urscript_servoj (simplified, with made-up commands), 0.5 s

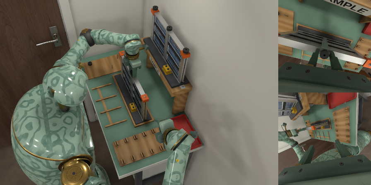R joints 109 59 -73 113 -76 87 -150, 434 -141 326, -3 70 -71, 4 -71 -70, 69. L joints 96 58 -67 113 -139 139 8, 454 284 213, 0 0 -100, 10 -99 0, 35. Torso joints 263. Base. Camera 176 -625 1259, 20 58 -79, 95 -32 1
right: servoj([1.8938, 1.0349, -1.2684, 1.9741, -1.3340, 1.5115, -2.6250])
right: rq_move(95)
left: servoj([1.6674, 1.0126, -1.1638, 1.9808, -2.4179, 2.4282, 0.1426])
left: rq_move(174)
set_torso([0.263])
set_base([0.000, 0.000, 0.0000])

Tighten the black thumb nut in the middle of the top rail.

right: servoj([1.8863, 1.0350, -1.2726, 1.9739, -1.3353, 1.5057, -2.6283])
left: servoj([1.6514, 1.0040, -1.1569, 1.9710, -2.4274, 2.4324, 1.2194])
set_torso([0.265])
set_base([0.000, 0.000, 0.0001])
